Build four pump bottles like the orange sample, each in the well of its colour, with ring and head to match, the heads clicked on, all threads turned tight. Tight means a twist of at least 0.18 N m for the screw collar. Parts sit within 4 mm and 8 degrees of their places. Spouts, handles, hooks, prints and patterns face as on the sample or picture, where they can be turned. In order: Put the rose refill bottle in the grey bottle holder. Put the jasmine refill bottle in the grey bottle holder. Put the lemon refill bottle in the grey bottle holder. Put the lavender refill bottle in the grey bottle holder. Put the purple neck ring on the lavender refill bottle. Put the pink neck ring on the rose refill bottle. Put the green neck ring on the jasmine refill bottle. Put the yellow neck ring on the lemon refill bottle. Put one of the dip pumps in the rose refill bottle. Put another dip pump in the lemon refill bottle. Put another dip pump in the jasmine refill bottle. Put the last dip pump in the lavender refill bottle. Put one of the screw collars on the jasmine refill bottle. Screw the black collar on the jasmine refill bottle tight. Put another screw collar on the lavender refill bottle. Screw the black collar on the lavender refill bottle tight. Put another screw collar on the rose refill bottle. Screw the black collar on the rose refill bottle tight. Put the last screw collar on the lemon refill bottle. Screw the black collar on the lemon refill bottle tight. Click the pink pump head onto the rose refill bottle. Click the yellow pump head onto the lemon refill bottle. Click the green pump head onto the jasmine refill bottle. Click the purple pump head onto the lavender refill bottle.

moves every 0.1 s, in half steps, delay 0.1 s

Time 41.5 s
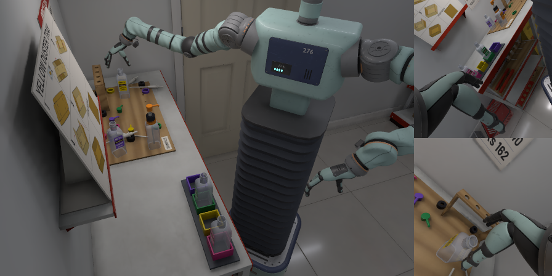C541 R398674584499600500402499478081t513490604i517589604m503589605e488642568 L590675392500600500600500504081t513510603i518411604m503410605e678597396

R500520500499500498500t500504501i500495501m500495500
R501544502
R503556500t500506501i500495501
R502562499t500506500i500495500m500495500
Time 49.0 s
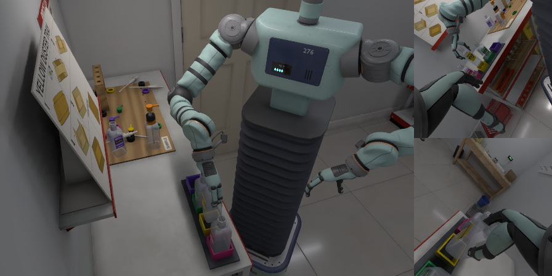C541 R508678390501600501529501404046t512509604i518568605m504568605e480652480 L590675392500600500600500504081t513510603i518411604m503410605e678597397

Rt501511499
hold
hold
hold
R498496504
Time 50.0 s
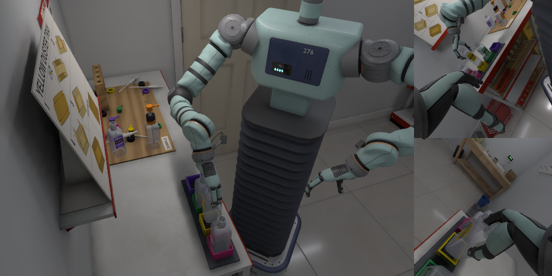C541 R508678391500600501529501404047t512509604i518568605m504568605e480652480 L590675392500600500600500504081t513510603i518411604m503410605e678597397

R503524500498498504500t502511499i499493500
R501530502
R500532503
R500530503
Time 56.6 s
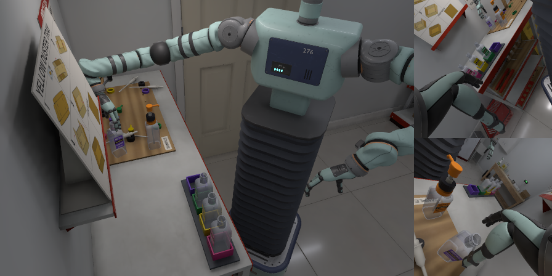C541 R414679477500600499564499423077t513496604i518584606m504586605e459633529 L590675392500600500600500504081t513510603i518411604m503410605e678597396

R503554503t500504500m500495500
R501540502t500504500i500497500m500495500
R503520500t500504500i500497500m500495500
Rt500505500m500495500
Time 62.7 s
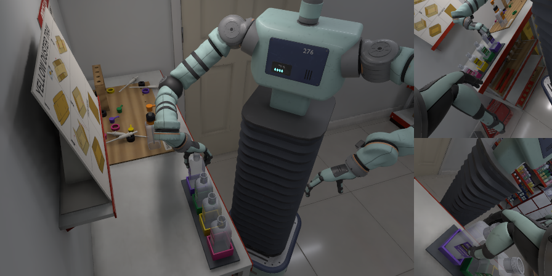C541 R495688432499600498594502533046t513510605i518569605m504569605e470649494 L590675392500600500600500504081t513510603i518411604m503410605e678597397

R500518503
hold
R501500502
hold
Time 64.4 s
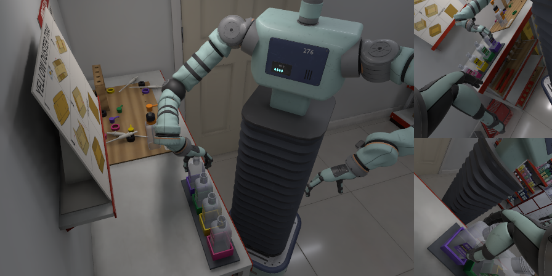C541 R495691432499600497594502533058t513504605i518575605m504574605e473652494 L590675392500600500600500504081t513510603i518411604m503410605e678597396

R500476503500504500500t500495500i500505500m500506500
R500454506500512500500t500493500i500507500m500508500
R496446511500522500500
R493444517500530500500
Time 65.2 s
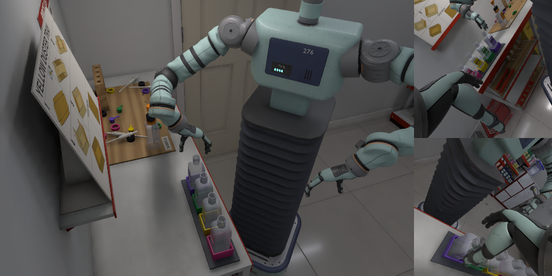C541 R493674438498600497600502500073t513497605i518582605m503582605e465646504 L590675392500600500600500504081t513510603i518411604m503410605e678597397

R477468552500536500500
R475474559502536499500
R473478566502534499500
R470482572502534499500
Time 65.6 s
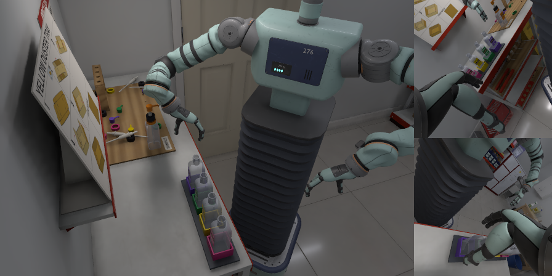C541 R487668450498600499596502472073t513497605i518582605m503582605e463643521 L590675392500600500600500504081t513510603i518411604m503410605e678597396

R466486577502536499500e519486600
R466492580500536500500
R465496584501534502500
R463498588503534500500
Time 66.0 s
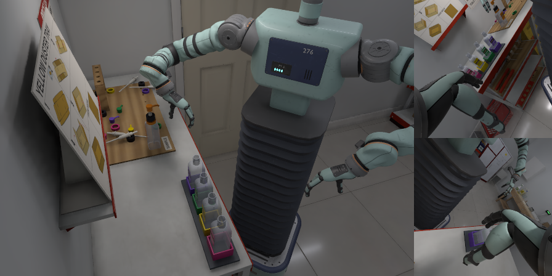C541 R480665467498600499585501447073t513497605i518582605m503582605e467640544 L590675392500600500600500504081t513510603i518411604m503410605e678597396

R460502591502536499500e562500592
R458506595500536500500e574506584
R460510597501534502500e576502577
R460512597503534500500e575502565
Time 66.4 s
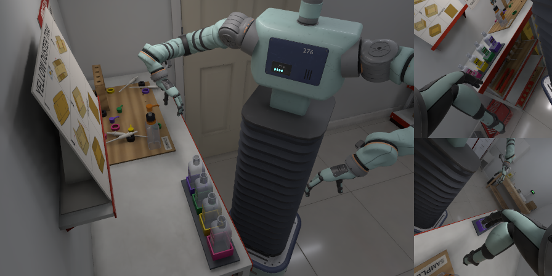C541 R471666488498600499567501426073t513497605i518582605m503582605e481639565 L590675392500600500600500504081t513510603i518411604m503410605e678597396

R457514596502534499500e573504553
R457516596502534499500e569504543
R458520595503534500500e564506534
R458520595501534502500e558506527
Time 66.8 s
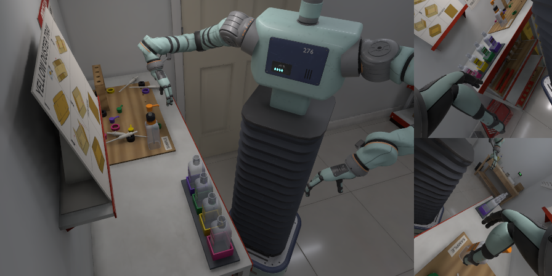C541 R461670509499600500545501411073t513497605i518582605m503582605e497639577 L590675392500600500600500504081t513510603i518411604m503410605e678597396

R460522597500534500500e551506519
R460524597502534499500e542508511
R458526595502534499500
R460528594500534500500
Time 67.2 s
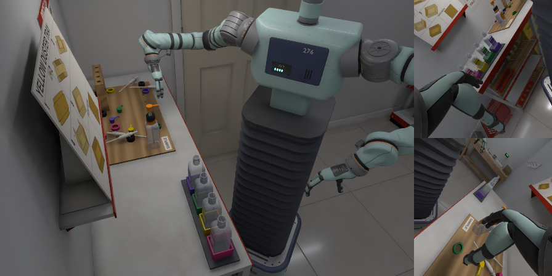C541 R452674531499600500520501402073t513497605i518582605m503582605e509640582 L590675392500600500600500504081t513510603i518411604m503410605e678597396

R460528594501534502500
R458530592503534500500
R461530590502536499500
R463530588500536500500e498516489
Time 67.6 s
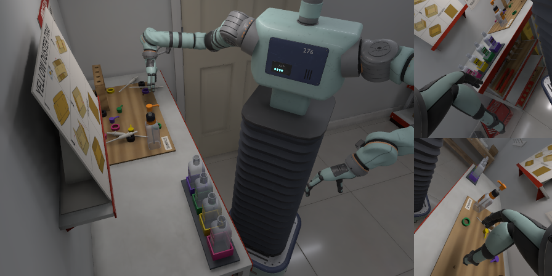C541 R443680552499600501494501400073t513497605i518582605m503582605e513641582 L590675392500600500600500504081t513510603i518411604m503410605e678597396

R463532585500536500500
R465532578502536499500
R467532574503536500500
R470532572503536500500
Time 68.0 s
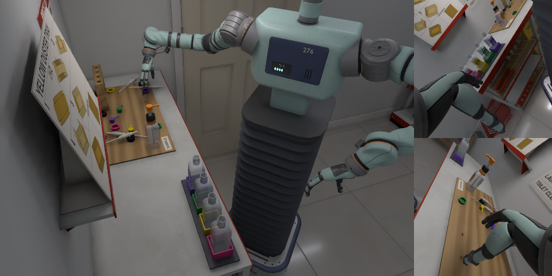C541 R435687571500600500467500406073t513497605i518582605m503582605e511643580 L590675392500600500600500504081t513510603i518411604m503410605e678597396

R473530563500536500500
R475528559500536500500
R477528552502536499500
R480528544502536499500
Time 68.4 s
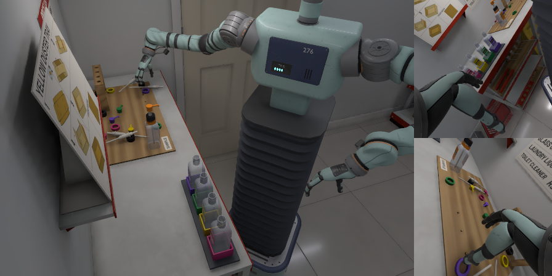C541 R428693586500600500442500419073t513497605i518582605m503582605e506643579 L590675393500600500600500504081t513510603i518411604m503410605e678597396

R485524537501536502500
R488522532501536502500
R491520524500536500500
R493516514500534500500
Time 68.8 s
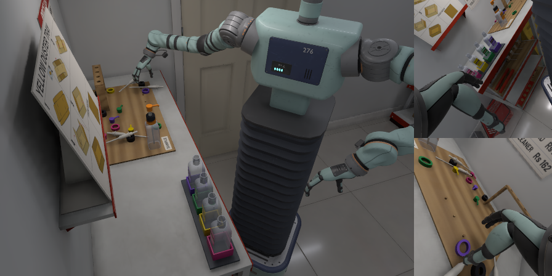C541 R425697594500600500422500438073t513497605i518582605m503582605e504644577 L590675393500600500600500504081t513510603i518411604m503410605e678597396

R498512507502526499500
R500506503500518500500
R500502500500510500500
hold
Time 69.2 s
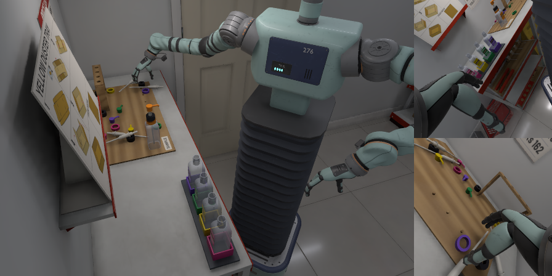C541 R424700596500600500412500453073t513497605i518582605m503582605e506646577 L590675392500600500600500504081t513510603i518411604m503410605e678597396

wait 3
R500496497
R502496496
hold
hold
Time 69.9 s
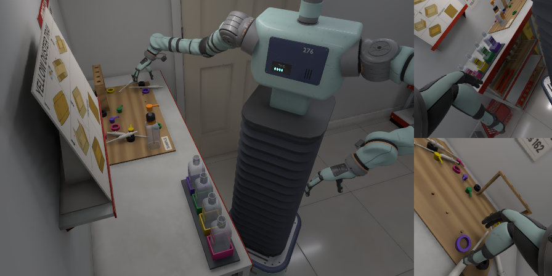C541 R424700596500600500412500453073t513497605i518582605m503582605e507646577 L590675392500600500600500504081t513510603i518411604m503410605e678597396

hold
R500516497t500505500i500494500m500495500
R500536497
R500548497i500494500m500495500
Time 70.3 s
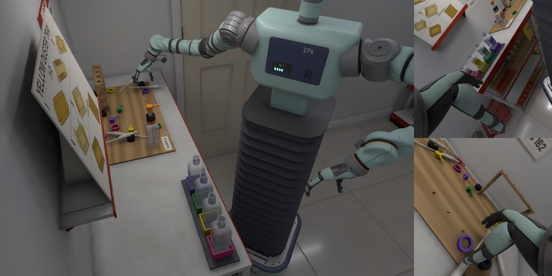C541 R424703596500600500412500453068t513499605i518579605m504580605e506647576 L590675392500600500600500504081t513510603i518411604m503410605e678597396

R500552497501502502500t499504500i500494500m500495500
R500544497t499504500i500494500m500495500
R502530499500500500500t500505500i500494500m500495500
R502514499t500504500i500494500m500495500
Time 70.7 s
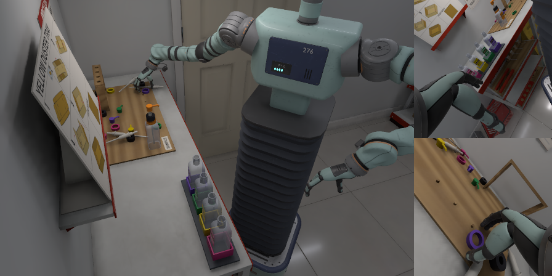C541 R424714595500600500411500454056t513504605i518572605m504574605e502650572 L590675392500600500600500504081t513510603i518411604m503410605e678597396

Rt500504500i500495500m500495500
Rt500504500i500495500m500495500
Rt500504500i500495500m500495500
Rt500504500i500495500m500495500
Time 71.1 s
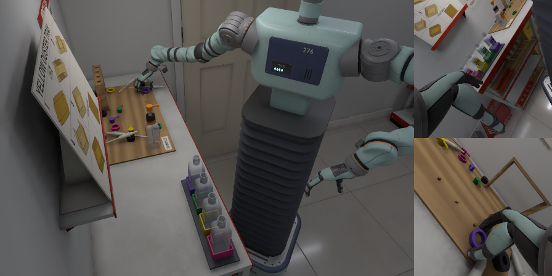C541 R424715595500600500411500454046t513508605i518566605m504568605e501650571 L590675392500600500600500504081t513510603i518411604m503410605e678597396

Rt500504500i500495500m500495500
Rt500504500i500495500m500495500
Rt500504500i500495500m500495500
Rt500505500i500495500m500495500
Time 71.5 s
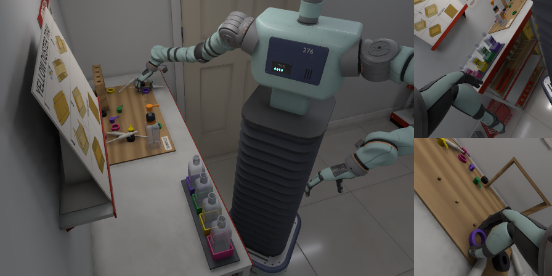C541 R424715595500600500411500454036t513512605i518560605m504562605e501650571 L590675392500600500600500504081t513510603i518411604m503410605e678597396

Rt500499500i500501500m500495500
Ri500501500m500497500
Rt500505499i500497499m500499499
Rt501512499i500493499m500499499
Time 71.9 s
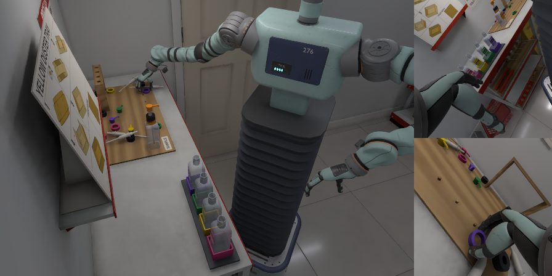C541 R424715595500600500411500454036t513511605i518560605m504559606e501650571 L590675392500600500600500504081t513510603i518411604m503410605e678597396

Rt500509499i500495499m500500499
Rt500508499m500498499
Rt500508499i499495499
R500494500m500497499
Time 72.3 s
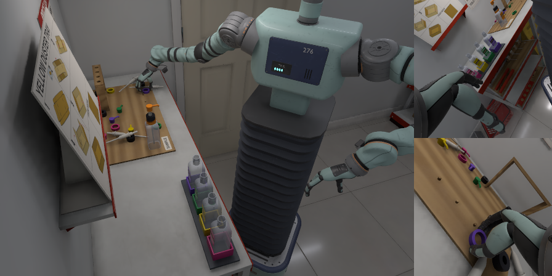C541 R424715595500600500411500454033t512514605i518559605m504560605e501650571 L590675392500600500600500504081t513510603i518411604m503410605e678597396

R502478499500498500500i499494499
R502456496500494500500t501509499
R504432486500486500500
R505412472498480501500t501510499
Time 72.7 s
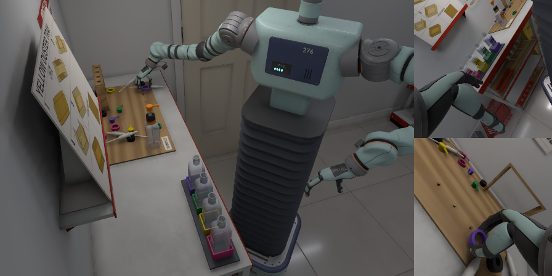C541 R424709595500600500413500451033t512514605i518558605m503560605e503649573 L590675392500600500600500504081t513510603i518411604m503410605e678597396

R509408455498476501500t501511498i500493498m500496499e531488523
R513414436500476500500
R515422423500476500500
R517430416499476498500
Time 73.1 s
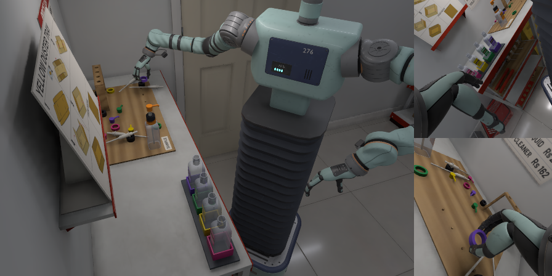C541 R426690584499600501423500436032t512514604i518558605m503560605e510646578 L590675393500600500600500504081t513510603i518411604m503410605e678597396

R520438411497478500500
R522444407497480500500
R524450402497480500500
R525454401499482498500
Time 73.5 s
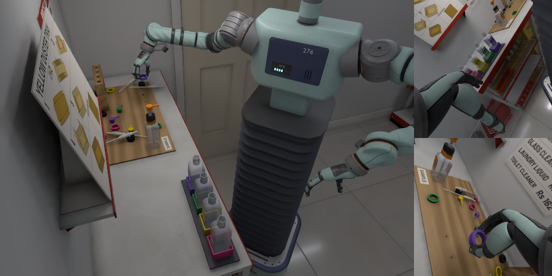C541 R430677564499600501434500425032t512514604i518558605m503560605e515642582 L590675392500600500600500504081t513510603i518411604m503410605e678597396

R528458401499482498500e495492504
R529462400497482500500
R529464400497482500500
R532466400497482500500
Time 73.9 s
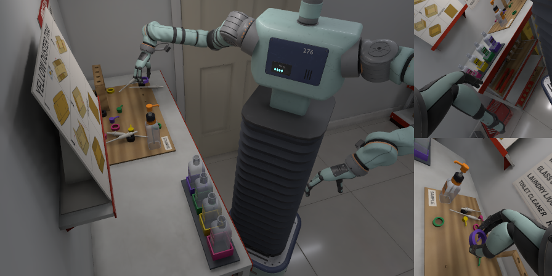C541 R436669542499600501445500417032t512514604i518558605m503560605e515640583 L590675392500600500600500504081t513510603i518411604m503410605e678597396

R537470399497484500500
R537474399499484498500e469496492
R539476399499484498500e463496488
R541476401497482500500e458494486
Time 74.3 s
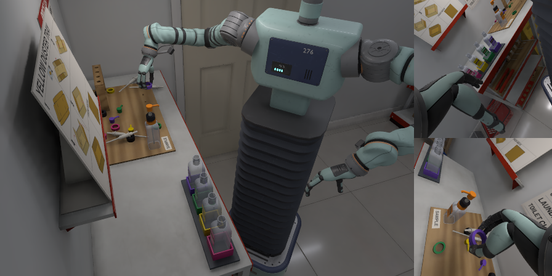C541 R444663520500600501456500410032t512514604i518558605m503560605e509638583 L590675392500600500600500504081t513510603i518411604m503410605e678597396

R544478401497482500500e452496481
R545480400499484498500
R545484402499484498500
R548486403497484500500
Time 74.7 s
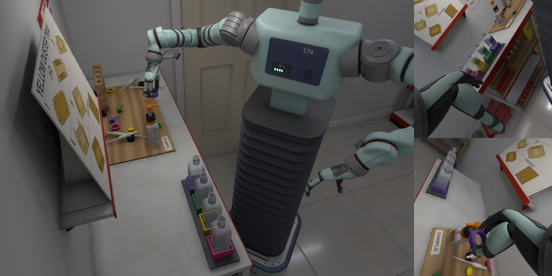C541 R453659498500600501467501405032t512514604i518558605m503560605e498636579 L590675392500600500600500504081t513510603i518411604m503410605e678597396

R550486403497482500500e432494456
R552488404497482500500e429492446
R555492404499482498500e426488437
R556494406499482498500e427486428
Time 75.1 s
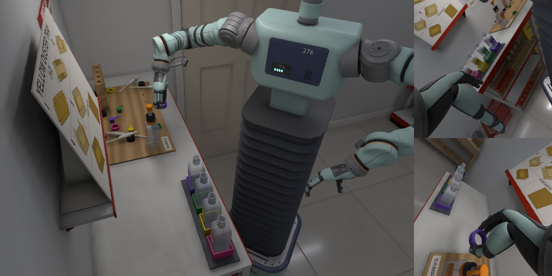C541 R465657477500600500480500402032t512514604i518558605m503560605e483633570 L590675392500600500600500504081t513510603i518411604m503410605e678597396

R557496407497482500500e432488419
R560498408497480500500e437494409
R561500409497478500500e446504399
R563506411497478500500e459520392
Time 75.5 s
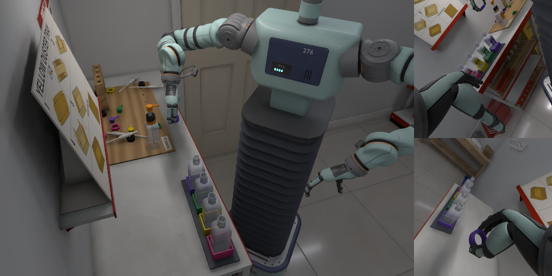C541 R477658456500600500495500400032t512514604i518558605m503560605e467631552 L590675392500600500600500504081t513510603i518411604m503410605e678597396

R564512412497476500500e475536389
R564518418499474498500e493546392
R556526430499470498500e507548411
R545532445497470500500e514544434
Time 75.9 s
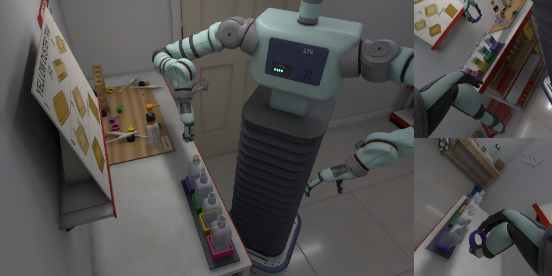C541 R491662437501600501514500401032t512514604i518558605m503560605e461637528 L590675392500600500600500504081t513510603i518411604m503410605e678597396

R528532468497476500500e515536463
R514524485497482500500e512524484
R506512498500490500500e507512496
R501502502500496500500e504504499
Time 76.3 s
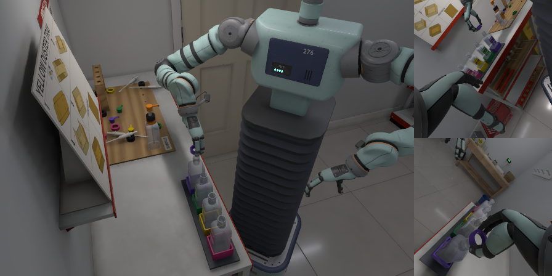C541 R496669431500600500530500405032t512514604i518558605m503560605e464645519 L590675392500600500600500504081t513510603i518411604m503410605e678597397

Re501502502
hold
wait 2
R501498504
R500496506
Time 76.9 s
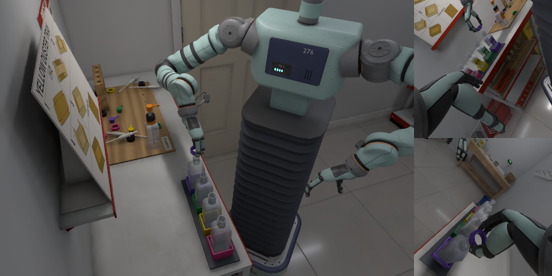C541 R496669431500600500531500405032t512514604i518558605m503560605e464645519 L590675392500600500600500504081t513510603i518411604m503410605e678597396

hold
hold
hold
R501512502
